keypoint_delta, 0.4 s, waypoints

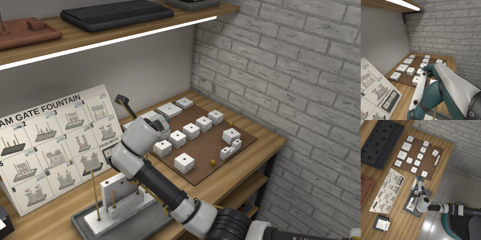R -79 538 718, -40 76 52, 70 -11 71, 96, tips 15 -17 119, 22 111 121, 4 110 123, -12 106 122, -28 102 103. Base. Camera 1575, 3 56 83, 100 -6 0

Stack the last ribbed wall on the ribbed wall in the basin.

R450471412501501501501500500t500503501i499496501m500499501r500500500l500502499 B500500500
